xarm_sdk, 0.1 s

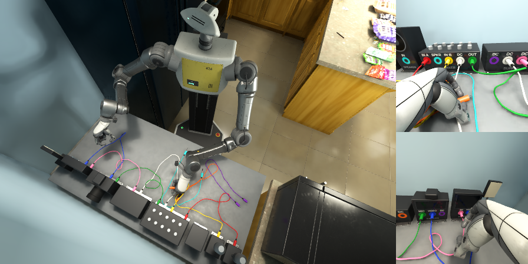R 515 -480 165, 26 26 -93, 71 -71 0, 11, tips 17 32 122, 18 70 124, 7 47 80, -11 43 72. L 661 -54 4, 7 -50 -86, -99 -14 0, 5, tips 17 -36 122, 18 -66 124, 6 -47 80, -11 -43 71. Base. Camera 892 105 1229, -47 -6 -88, -20 98 4
right.set_servo_cartesian([514.5, -480.3, 165.2, -180.0, -21.9, 45.1])
right.set_gripper_position(87)
right.move_thumb(16.6, 31.7, 121.8)
right.move_index(17.9, 69.9, 123.6)
right.move_middle(6.9, 47.0, 79.9)
right.move_ring(-10.7, 43.5, 71.5)
left.set_servo_cartesian([660.8, -53.8, 3.9, 179.9, -30.4, -81.9])
left.set_gripper_position(40)
left.move_thumb(17.2, -35.5, 121.9)
left.move_index(18.4, -66.1, 123.7)
left.move_middle(6.4, -47.1, 80.5)
left.move_ring(-10.7, -43.3, 70.9)
base.move(0.0, 0.0, 0.0)

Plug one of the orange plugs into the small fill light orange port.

right.set_servo_cartesian([514.5, -480.2, 165.2, -180.0, -21.9, 45.1])
right.set_gripper_position(88)
right.move_thumb(17.1, 32.1, 121.9)
right.move_index(17.8, 69.7, 123.5)
right.move_middle(6.9, 47.2, 80.2)
right.move_ring(-10.7, 43.2, 70.8)
left.set_servo_cartesian([660.3, -54.1, 2.9, 179.7, -30.4, -81.8])
left.set_gripper_position(0)
left.move_thumb(18.2, -39.5, 121.9)
left.move_index(19.4, -61.1, 123.7)
left.move_middle(6.2, -47.4, 80.7)
left.move_ring(-10.7, -43.2, 70.4)
base.move(0.1, 0.0, 0.0)
